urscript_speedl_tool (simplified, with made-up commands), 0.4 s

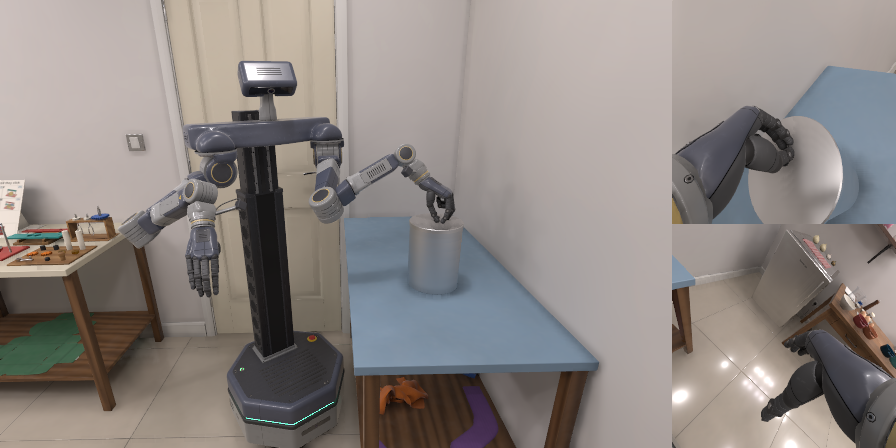R -327 436 828, 0 100 0, 25 0 -97, 96, tips 15 -12 123, 21 106 124, 4 106 125, -13 107 122, -28 104 102. L 328 375 1100, 5 100 -6, -92 7 37, 3, tips 17 -40 124, 23 -57 125, 7 -57 125, -10 -41 65, -22 -39 58. Base. Camera 1378, -1 33 94, 100 3 0

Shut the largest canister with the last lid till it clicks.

right: speedl(in_tool([0.000, 0.000, 0.000, 0.00, 0.00, 0.00]), a=5)
right: rq_move(0)
right: set_thumb([0.000, 0.000, 0.000])
right: set_index([0.000, 0.000, 0.000])
right: set_middle([0.000, 0.000, 0.000])
right: set_ring([0.000, 0.000, 0.000])
right: set_little([0.000, 0.000, 0.000])
left: speedl(in_tool([-0.001, -0.001, 0.002, -0.16, -0.08, 0.00]), a=5)
left: rq_move(114)
left: set_thumb([-0.004, 0.066, -0.004])
left: set_index([0.001, -0.039, -0.001])
left: set_middle([0.000, -0.044, -0.002])
left: set_ring([0.000, 0.000, 0.002])
left: set_little([0.001, 0.000, 0.002])
set_base([0.000, 0.000, 0.000])
